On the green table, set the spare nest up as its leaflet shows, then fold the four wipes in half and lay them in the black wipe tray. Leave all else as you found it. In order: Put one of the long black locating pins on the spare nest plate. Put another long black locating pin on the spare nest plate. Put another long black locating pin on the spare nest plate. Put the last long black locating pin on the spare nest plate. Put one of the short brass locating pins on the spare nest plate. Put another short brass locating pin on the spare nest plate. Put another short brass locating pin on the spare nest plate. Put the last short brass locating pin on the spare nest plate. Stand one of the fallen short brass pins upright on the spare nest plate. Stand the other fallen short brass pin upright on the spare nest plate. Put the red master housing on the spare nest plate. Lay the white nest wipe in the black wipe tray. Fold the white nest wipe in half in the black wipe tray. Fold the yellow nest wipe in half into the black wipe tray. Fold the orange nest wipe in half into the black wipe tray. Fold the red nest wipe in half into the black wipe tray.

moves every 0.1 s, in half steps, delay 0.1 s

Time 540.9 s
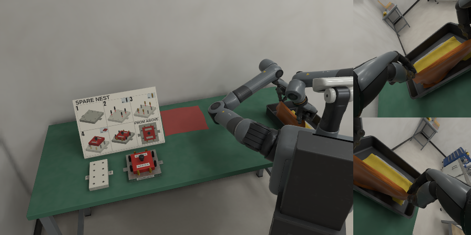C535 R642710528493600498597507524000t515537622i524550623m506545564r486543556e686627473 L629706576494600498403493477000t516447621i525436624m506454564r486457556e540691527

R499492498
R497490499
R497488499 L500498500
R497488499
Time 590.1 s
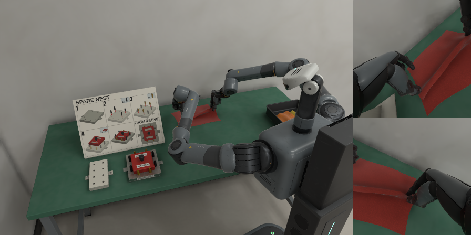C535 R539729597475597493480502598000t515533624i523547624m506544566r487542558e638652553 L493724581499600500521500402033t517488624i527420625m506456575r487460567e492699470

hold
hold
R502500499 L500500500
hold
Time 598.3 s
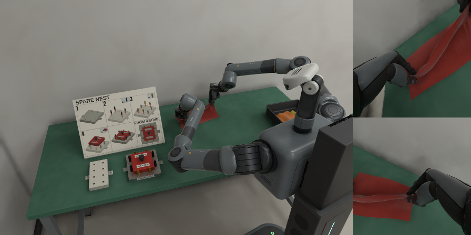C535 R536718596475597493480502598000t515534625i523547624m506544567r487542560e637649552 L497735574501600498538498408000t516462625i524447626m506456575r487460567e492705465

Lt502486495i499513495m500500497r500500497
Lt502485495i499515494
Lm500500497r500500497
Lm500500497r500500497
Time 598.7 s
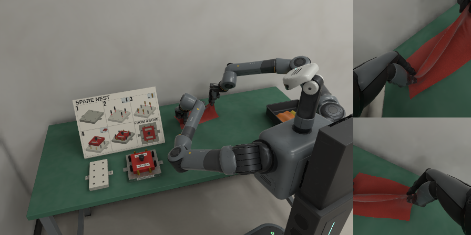C535 R536719596475597493480502598000t515534625i523547624m506544567r487542560e637649552 L497735574501600498538498408000t515461624i524447626m506456572r487460564e492705465

Lm500500497r500500497
Lm500500497r500500497
Lm500500497r500500497
Lt503485495i499515494m500500497
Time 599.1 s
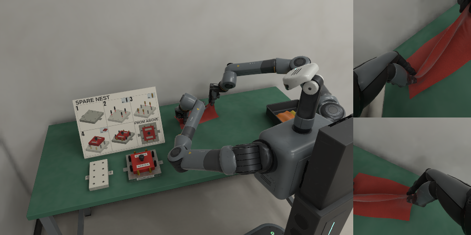C535 R536719596475597493480502598000t515534625i523547624m506544567r487542560e637649552 L497734574501600498538498408000t515461624i524447626m506456569r487460561e492705465

R500498500t502510497i499494497 L500500500t503484494i498516493m500500497r500499498
Rr500500499 L500496500m500500497r500499498
R502496499499500498500m500500499 L500492500t504484494
R502496499501498497500 L500488500500502500500m500499498r500499499
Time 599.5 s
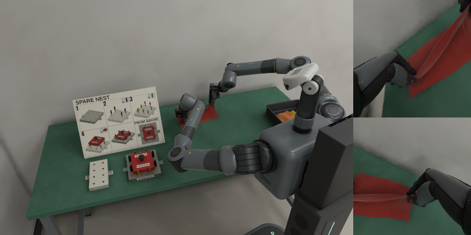C535 R536718596475597493480502598000t515533625i523546623m506544567r487542560e637649552 L497734574501600498538498408000t514460624i524448625m506456565r487459558e492704465

R502494499501498497500 L500482500
R504492498500498496500 L501476502501502497500t504484495r500499499
R504490500500498496500 L501472502
R504490500500498496500 L501470502501502497500
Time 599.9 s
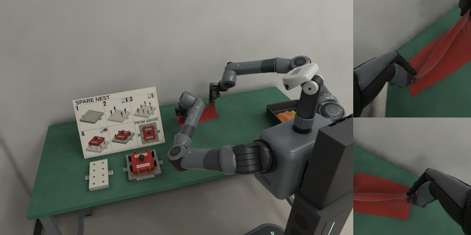C535 R537717596478597493479502598000t515533624i523546623m506544566r487542559e637648552 L497731575502600498537498407000t514460624i524448625m506455563r487458557e491703465

R504488500502496495500 L502466504501504497500
R506486498502496495500 L502462504501504497500
R507486497502496495500 L501458502501502497500
R507484497502498495500 L501454502501504497500e494476507
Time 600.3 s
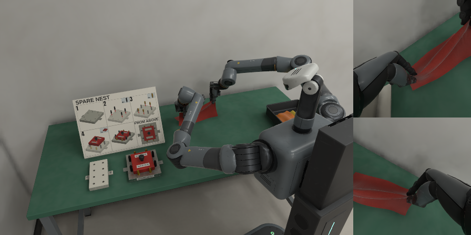C535 R538715596481598493477502597000t515533624i523546623m506544566r487542559e637647552 L497723575504600499535498406000t514460624i524448625m506455563r486457556e491701466

R507478495502498495500e501484493 L501450502501504497500e495472509
R508474492500498494500e501480493 L501448502499504498500
R506466489500502494500 L502446499499508498500
R507460486502504495500 L502446499501510497500
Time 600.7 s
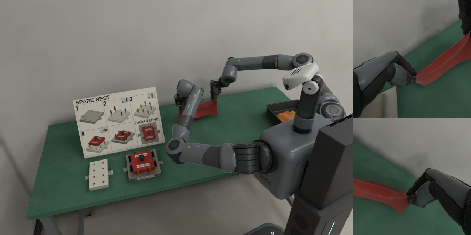C535 R540709594486599494475502597000t515533624i523546623m506544566r487542559e638642550 L497711576505600499531497405000t514460624i524448625m506455563r486457556e490694469

R507456480502504495500 L501448497501510497500
R506454478501504493500 L500446496500510500500
R505454476501506493500 L500450494500510500500
R504458474501508493500 L500452494500512500500
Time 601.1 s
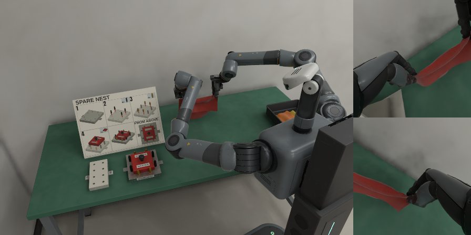C535 R542700590490599496479502598000t515533624i523546623m506544566r487542559e638637547 L498700575506600499524497403000t514460624i524448625m506455563r486457556e490689470

R505464470500508496500 L498460490499514498500
R506472463498510496500 L497468488499514498500
R505480456498512496500 L497478484500514500500
R503486451499514498500 L500484480498516501500
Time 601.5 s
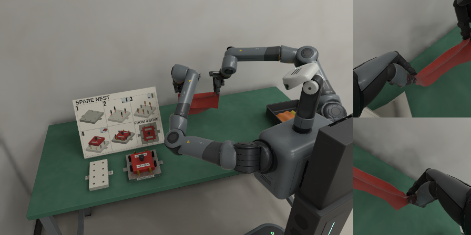C535 R543693583493600497486503599000t515533624i523546623m506544566r487542559e638632544 L497692573507600498514497401000t514460624i524448625m506455563r486457556e489686470

R502488449499516498500 L500488478498516501500
R503488451499516498500 L500488478498516501500
R504488448499516498500 L500490478498516501500
R504488448497516499500 L500490478498516501500
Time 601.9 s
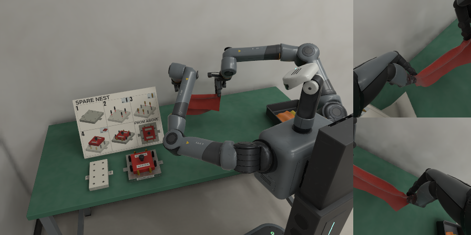C535 R543690573494600497496503600000t515533624i523546623m506544566r487542559e636629542 L497689569506600496503496400000t514460624i524448625m506455563r486457556e488685468

R502488449497514499500e485480480 L500490478498516501500
R500488448499514498500 L501488478498514501500
R500488448499516498500 L502488480498514501500
R500488448497516499500 L502488480500516500500
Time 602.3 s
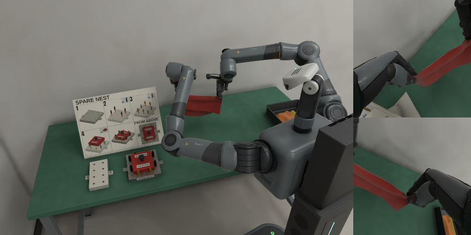C535 R544688562494600497508504600000t515533624i523546623m506544566r487542559e634625538 L497687564504600495491495400000t514460624i524448625m506455563r486457556e487685466

R501488450497516499500 L502488480500516500500
R500488448497516499500 L504488479498516501500
R499490451497514499500 L504488479498516501500
R498490453499514498500 L505488481499514503500
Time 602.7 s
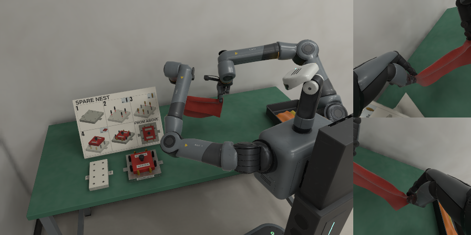C535 R544685549495600496522505597000t515533624i523546623m506544566r487542559e629622534 L498684559503600493478494403000t514460624i524448625m506455563r486457556e485684464

R499490457499514498500 L506490482499514503500
R498490460497512499500 L506492482498512501500
R497490462497510499500 L504492483498510501500
R499492466497510499500 L505492485500510500500
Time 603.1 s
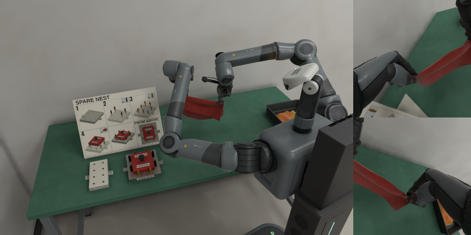C535 R544683541495600496530506595000t515533624i523546623m506544566r487542559e626620531 L498682555501600493469493405000t514460624i524448625m506455563r486457556e485683463

R498494470500510500500 L503492488500510500500
R497494473500508500500 L504494490498508501500
R499496477497506499500 L505494491498508501500
R499496481497506499500 L503496492500506500500
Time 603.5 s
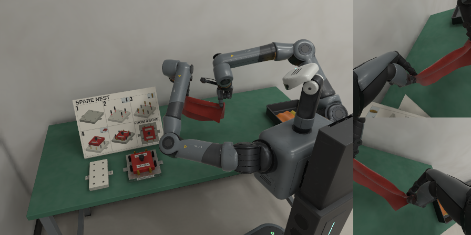C535 R543682534495600496537506593000t515533624i523546623m506544566r487542559e623619529 L499681552500600492463493407000t514459624i524448625m506455563r486457556e484683462

R500496485500506500500 L501496493500504500500
R499496487500504500500 L502498495500504500500
R499498492 L503498497
R500500496 L501498497500502500500
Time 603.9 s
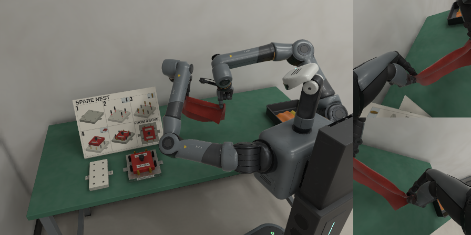C535 R543681530495600495541507591000t515533624i523546623m506544566r487542559e621619527 L500680551499600492459493409000t514459624i524448625m506455563r486457556e484683462

R501500497e501494493
L500500500
hold
hold
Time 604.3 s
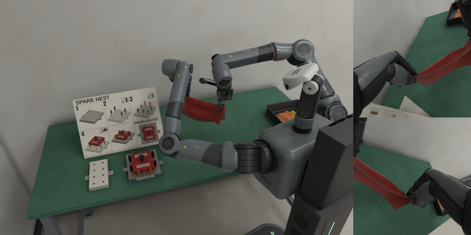C535 R543681530495600495541507591000t515533624i523546623m506544566r487542559e621618526 L500680550499600492458493409000t514459624i524448625m506455563r486457556e484683461

hold
hold
B500500497
B498500490
B497500479
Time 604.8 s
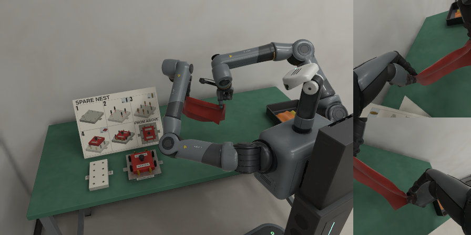C535 R543681530495600495541507591000t515533624i523546623m506544566r487542559e622618526 L500680551499600492458493410000t514459624i524448625m506455563r486457556e485683462

R503498501500502500500 B495500467
R505498502 L505498502 B494500457
B492500449
B491500441
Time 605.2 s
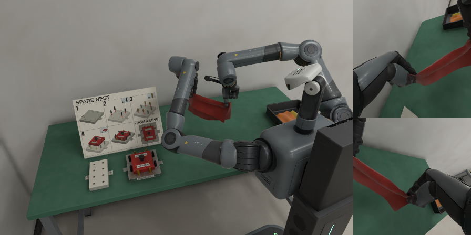C535 R552681534495600495550507587000t515533624i523546623m506544566r487542559e629618523 L511680558499600492450493414000t513459624i524448625m506455563r486457556e488683471

R502500499 L502500499 B490501435
B489501429
B489501425
B488501422
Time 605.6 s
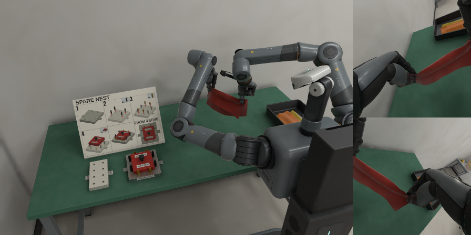C535 R573681539494600496565507576000t515533624i523546623m506544566r487542559e647618514 L537680571497600493435493425000t513459624i524448625m506455563r486457556e498683490

L502498499 B488501420
L502498499 B488501420
B488501421
B488501424
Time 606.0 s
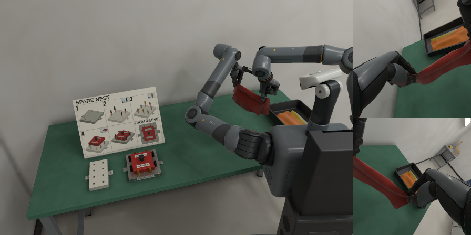C535 R600681540493600498581507558000t515533624i523546623m506544566r487542559e666618498 L573680579495600494419493442000t513459624i524448625m506455563r486457556e515683510

B489501428
B490501434
B491501441
L497500499 B492501448
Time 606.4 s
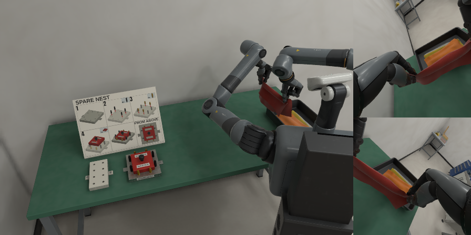C535 R624681535493600499592507539000t515533624i523546623m506544566r487542559e679618480 L607680579494600495408492462000t513459624i524448625m506455563r486457556e535683525

B493501456
B495500466
R498500501 L496500502 B496500476
R496500502 B498500486
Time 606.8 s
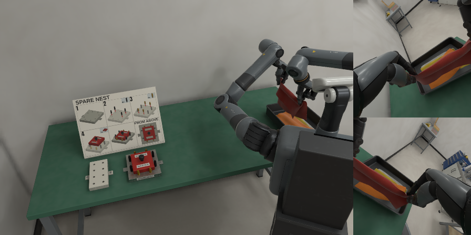C535 R639681529493600500596507525000t515533624i523546623m506544566r487542559e685618467 L627680575493600496403492475000t513459624i524448625m506455563r486457556e549683532

L496500502
hold
hold
hold
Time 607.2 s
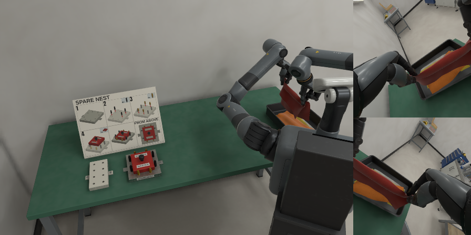C535 R641681528493600500597507523000t515533624i523546623m506544566r487542559e686618464 L631680575493600496403493477000t513459624i524448625m506455563r486457556e551683533

hold
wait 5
R500502500501500502500 L500502500
R500504500 L500506500501500502500
R499504498499500503500 L500508500
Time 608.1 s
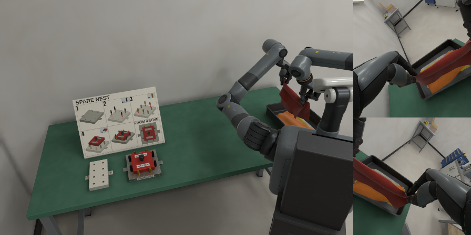C535 R640681528492600501597507523000t515533624i523546623m506544566r487542559e686618465 L630680575493600496403493477000t513459624i524448625m506455563r486457556e551683533

R499506498500500504500 L497508499500500504500
R499508498498500505500 L497510499498500505500
R499510498498500505500 L498514501498500505500
R499512498499500507500 L498516501499500507500
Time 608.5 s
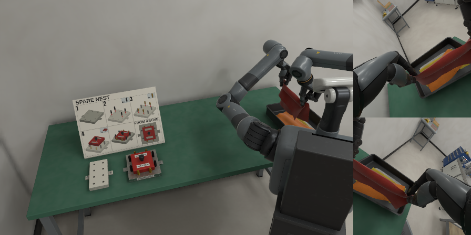C535 R640683528489599500597511523000t515533624i523546623m506544566r487542559e688619465 L630683575490599495403489477000t513459624i524448625m506455563r486457556e551683533

R499514498499498507500 L498518501499498507500
R499514498497498508500 L499518498499498507500
R499514498497500508500 L497520499499500507500
R499514498499500507500 L498520501499500507500
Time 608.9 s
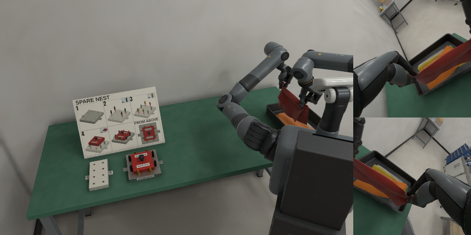C535 R640685528484599498596515523000t515533624i523546623m506544566r487542559e690621465 L629686575485599494404485477000t513459624i524448625m506455563r486457556e551684533

R499514498499500507500 L498520501499500507500
R499516498498500505500 L500520500499500507500
R500518500498500505500 L500520500499500507500
R500520500498500505500 L500522500
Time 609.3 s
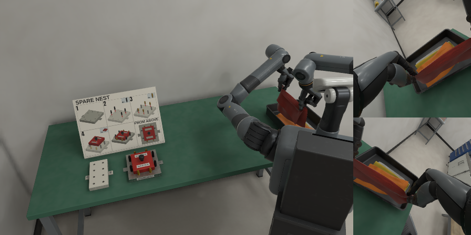C535 R639689527479598497595521523000t515533624i523546623m506544566r487542559e692622466 L629691575480598493405479477000t513459624i524448625m506455563r486457556e552684533

R500520500498500505500 L500524500500500504500
R500522500500500504500 L500524500499500507500
R500520500500500504500 L500522500
R500520500498500505500 L502520499500500504500
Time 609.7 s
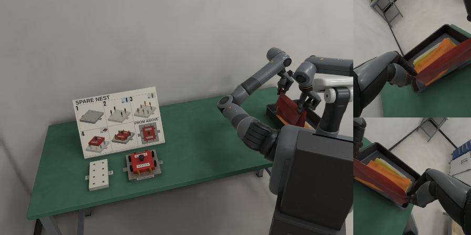C535 R639693527476597496594525523000t515533624i523546623m506544566r487542559e694625467 L629696575476597492406475477000t513459624i524448625m506455563r486457556e552686533

R499520498498500505500 L502522499500500504500
R499518498500500504500 L500520500498500505500
R502516499500500504500 L500518500
R502512499 L502514499499500503500
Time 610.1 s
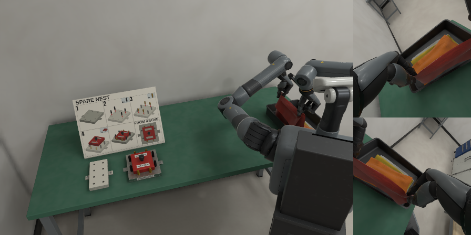C535 R639697527472596495593528523000t515533624i523546623m506544566r487542559e696627468 L629700575473596492407471477000t513459624i524448625m506455563r486457556e552687532

R500510500499500503500 L502512499
R500508500 L500508500501500502500
R500506500 L500506500
L500504500
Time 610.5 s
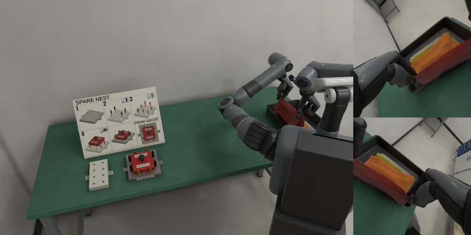C535 R639700527470595495593530522000t515533624i523546623m506544566r487542559e697628469 L629703575471595491407470477000t513459624i524448625m506455563r486457556e553688532

R499502498
R499500498501500502500
hold
hold
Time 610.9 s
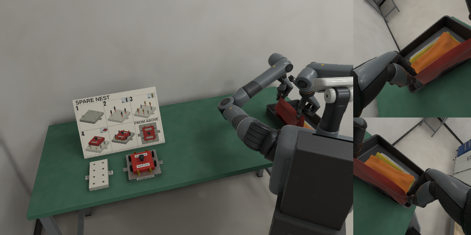C535 R639700527470595495593531522000t515533624i523546623m506544566r487542559e697628469 L629704575471595491408470477000t513459624i524448625m506455563r486457556e553688532

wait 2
R500500500
hold
R503500501 L502500499
R504502500 L504500500
R509504501 L505502502
R512504502 L507504501
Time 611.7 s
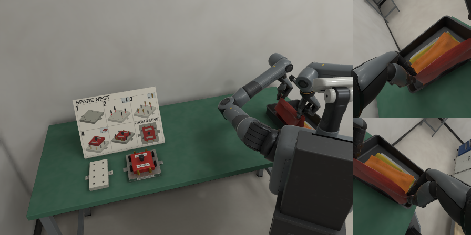C535 R639700528469595495592531523000t515533624i523546623m506544566r487542559e698628469 L629704575471595491408470477000t513459624i524448625m506455563r486457556e553688532

R514506503 L509504501
R517506504 L510504502
R519506505 L510506504
R519508505e507498495 L512506503
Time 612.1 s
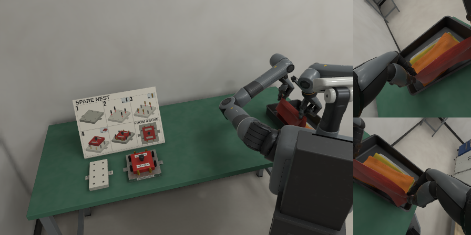C535 R642702528469595495592531523000t515533624i523546623m506544566r487542559e699629468 L631705576471595491407470477000t513459624i524448625m506455563r486457556e554689533

R519508503 L512506503
R519506503 L512506503
R517508504 L512506503
R517508504 L514506503
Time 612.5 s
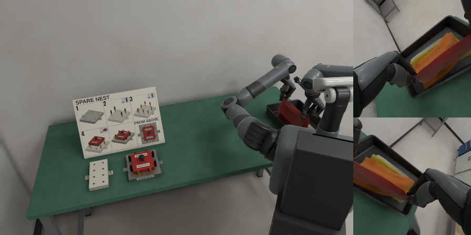C535 R647703529469595495592531523000t515533624i523546623m506544566r487542559e701629467 L634706576471595491408470477000t513459624i524448625m506455563r486457556e557689533

R519508503 L514506503
R517508504 L512506503
R514510503 L512506503
R514510503 L510506502
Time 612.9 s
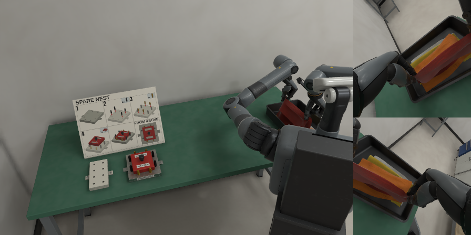C535 R651706530469595495592531523000t515533624i523546623m506544566r487542559e704631466 L637708577471595491408470477000t513459624i524448625m506455563r486457556e560689534

R512508502 L507506501
R506504500 L505504502
R502502499 L503502501
R502502499
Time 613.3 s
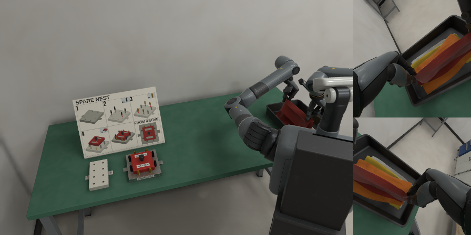C535 R653707531469595495592531522000t515533624i523546623m506544566r487542559e705631466 L639709578471595491407470477000t513459624i524448625m506455563r486457556e561689534

L500500500
R500500500
hold
hold
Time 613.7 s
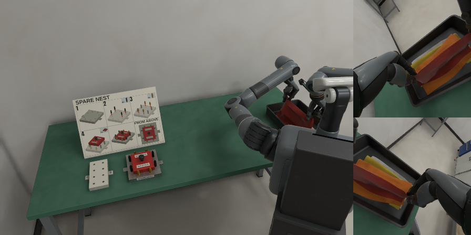C535 R653707531469595495592531522000t515533624i523546623m506544566r487542559e705631466 L639709578471595491407470477000t513459624i524448625m506455563r486457556e561689534

hold
R497500499
R495500498 L497500499
R492500497 L495500498
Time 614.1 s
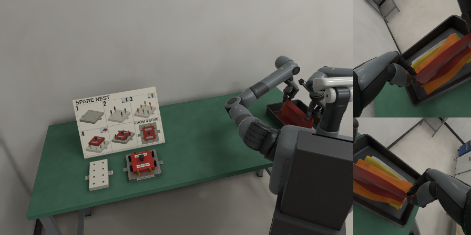C535 R653707531469595495592531523000t515533624i523546623m506544566r487542559e705631466 L639709578471595491407470477000t513459624i524448625m506455563r486457556e561689534

R490502496 L493500499
R488502497 L493502499
R486500497 L492502497
R486500497 L492500497
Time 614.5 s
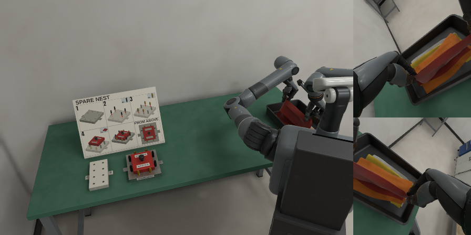C535 R651708530469595495592531523000t515533624i523546623m506544566r487542559e704631467 L638709577471595491408470477000t513459624i524448625m506455563r486457556e560690533

R488502497 L493500499
R492502497 L496500500
R495500498 L497500499499500503500
hold
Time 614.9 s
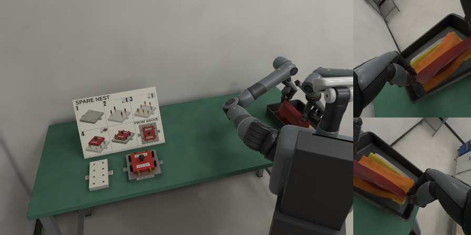C535 R648708530469595495592531523000t515533624i523546623m506544566r487542559e702631468 L636709577471595491408470477000t513459624i524448625m506455563r486457556e558690533

R499500498 L500500500500500500500
hold
hold
hold
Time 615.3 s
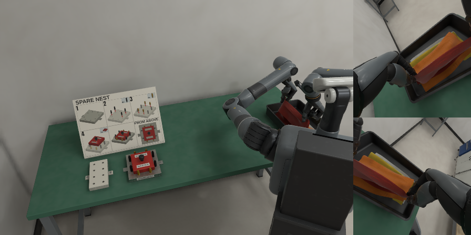C535 R647708529469595495592531523000t515533624i523546623m506544566r487542559e702631468 L636709577470595491408469477000t513459624i524448625m506455563r486457556e558690533

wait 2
R500502500 L499502498
R498506501 L497504499
R497508499 L497506499
R499510498 L497508499
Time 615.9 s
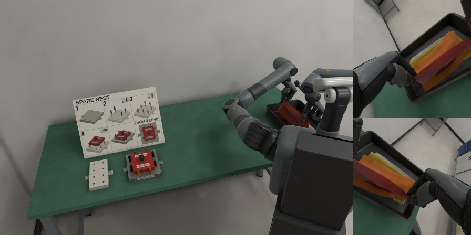C535 R647709529469595495592531522000t515533624i523546623m506544566r487542559e702631468 L636710577470595491408469477000t513459624i524448625m506455563r486457556e558690533

R499512498 L500510500
R502512499 L503508501
R507510501 L507506501
R512506503 L510506502
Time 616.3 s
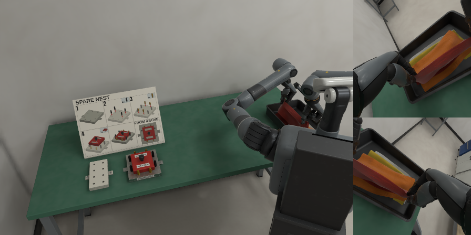C535 R647711529469595495592531522000t515533624i523546623m506544566r487542559e702632469 L636712577470595491408469477000t513459624i524448625m506455563r486457556e558691533

R514504503 L512504502501500502500
R516504502 L514504503
R514504503499500503500 L514504503
R514504503 L512504503
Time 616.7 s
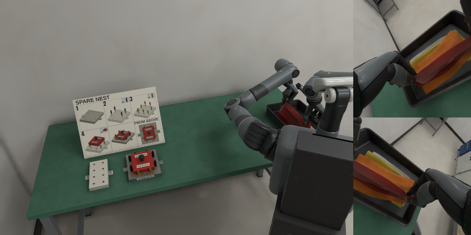C535 R651713530469595495592531523000t515533624i523546623m506544566r487542559e704633469 L639713577469595491408468477000t513459624i524448625m506455563r486457556e560691533

R512504503 L510504502498500501500
R510504502 L510504502
R510502502 L507502501
R507502501 L504502500
